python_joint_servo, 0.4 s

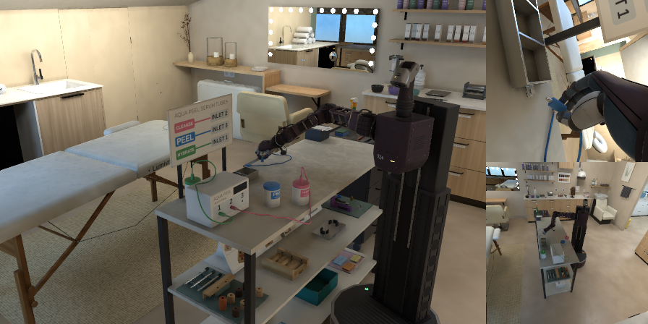R joints 99 106 -116 110 25 -66 56, 317 -602 945, -17 -46 -87, 78 -60 16, 8, tips 13 31 103, 20 53 105, 5 51 104, -9 35 47, -18 35 43. Torso joints 675. Base. Camera 1526 1109 1713, -50 -79 -35, -84 54 0
arm.servo_j([1.736, 1.852, -2.025, 1.924, 0.443, -1.158, 0.972])
arm.gripper.move(0.008)
arm.move_thumb(0.013, 0.031, 0.103)
arm.move_index(0.020, 0.053, 0.105)
arm.move_middle(0.005, 0.051, 0.104)
arm.move_ring(-0.009, 0.035, 0.047)
arm.move_little(-0.018, 0.035, 0.043)
torso.move(0.675)
base.move(0.000, 0.000, 0.000)

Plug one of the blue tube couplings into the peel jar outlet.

arm.servo_j([1.743, 1.698, -2.036, 1.965, 0.321, -1.172, 1.182])
arm.gripper.move(0.000)
arm.move_thumb(0.015, 0.045, 0.098)
arm.move_index(0.018, 0.043, 0.102)
arm.move_middle(0.005, 0.045, 0.102)
arm.move_ring(-0.009, 0.035, 0.048)
arm.move_little(-0.018, 0.035, 0.042)
